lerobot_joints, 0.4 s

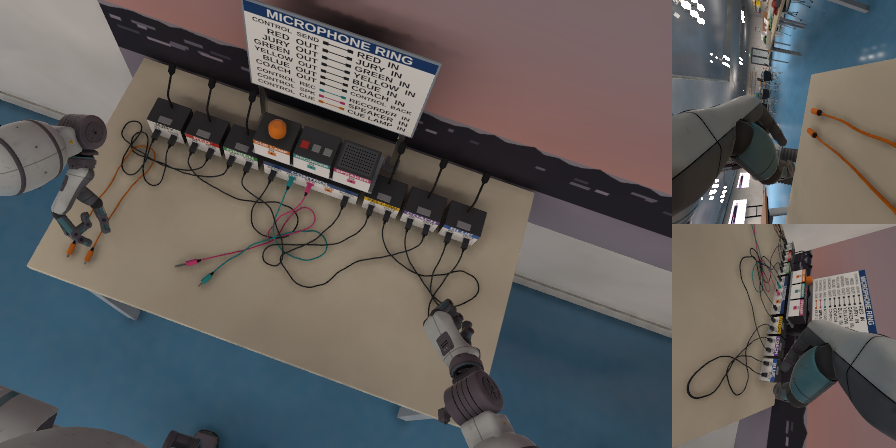R joints 123 94 -135 127 31 -24 -8, 561 -441 214, 62 -35 -70, 49 87 0, 11, tips 21 35 153, 23 80 155, 9 54 92. L joints 86 57 -108 72 -57 113 -25, 481 445 82, -39 -63 -67, 90 -41 -14, 16, tips 21 -32 153, 23 -84 155, 8 -54 92. Torso joints 546. Base. Camera 218 -181 1477, 34 5 -94, 34 -94 7
{"right_j1.pos": 123.3, "right_j2.pos": 94.2, "right_j3.pos": -135.2, "right_j4.pos": 127.3, "right_j5.pos": 31.1, "right_j6.pos": -23.5, "right_j7.pos": -8.1, "right_grip.pos": 9, "right_thumb_x.pos": 21.4, "right_thumb_y.pos": 35.4, "right_thumb_z.pos": 152.9, "right_index_x.pos": 23.5, "right_index_y.pos": 80.2, "right_index_z.pos": 154.8, "right_middle_x.pos": 8.6, "right_middle_y.pos": 53.9, "right_middle_z.pos": 92.4, "left_j1.pos": 85.9, "left_j2.pos": 56.8, "left_j3.pos": -107.7, "left_j4.pos": 72.0, "left_j5.pos": -57.2, "left_j6.pos": 112.9, "left_j7.pos": -24.7, "left_grip.pos": 13, "left_thumb_x.pos": 21.0, "left_thumb_y.pos": -32.4, "left_thumb_z.pos": 153.1, "left_index_x.pos": 23.1, "left_index_y.pos": -83.7, "left_index_z.pos": 154.7, "left_middle_x.pos": 8.4, "left_middle_y.pos": -53.9, "left_middle_z.pos": 92.3, "t1.pos": 545.9, "forward.pos": 0.0, "left.pos": 0.0, "turn_left.pos": 0.0}

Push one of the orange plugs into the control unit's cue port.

{"right_j1.pos": 123.3, "right_j2.pos": 94.3, "right_j3.pos": -135.1, "right_j4.pos": 127.4, "right_j5.pos": 31.2, "right_j6.pos": -23.5, "right_j7.pos": -8.3, "right_grip.pos": 9, "right_thumb_x.pos": 20.8, "right_thumb_y.pos": 35.8, "right_thumb_z.pos": 152.9, "right_index_x.pos": 23.4, "right_index_y.pos": 80.1, "right_index_z.pos": 154.8, "right_middle_x.pos": 8.5, "right_middle_y.pos": 54.2, "right_middle_z.pos": 92.2, "left_j1.pos": 91.9, "left_j2.pos": 52.2, "left_j3.pos": -118.0, "left_j4.pos": 74.5, "left_j5.pos": -65.3, "left_j6.pos": 114.3, "left_j7.pos": -37.5, "left_grip.pos": 13, "left_thumb_x.pos": 21.2, "left_thumb_y.pos": -32.5, "left_thumb_z.pos": 153.1, "left_index_x.pos": 22.7, "left_index_y.pos": -83.6, "left_index_z.pos": 154.8, "left_middle_x.pos": 8.6, "left_middle_y.pos": -53.9, "left_middle_z.pos": 92.1, "t1.pos": 545.6, "forward.pos": 0.0, "left.pos": 0.0, "turn_left.pos": 0.0}
